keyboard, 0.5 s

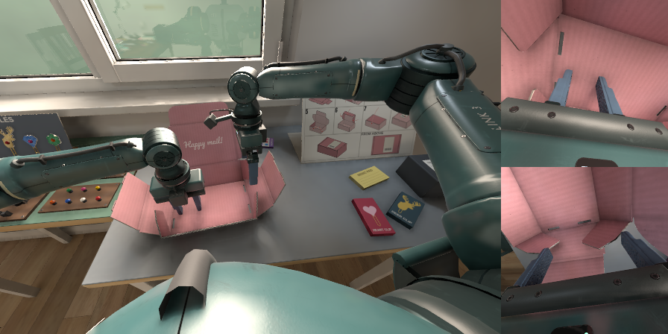R -5 341 349, 3 99 -11, -20 12 97, 110. L -167 416 263, 0 100 1, 97 0 24, 39. Base. Head -15 45. Camera 431, 0 70 71, 100 0 0

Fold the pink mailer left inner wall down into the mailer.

R> d2 s30 i1 q4
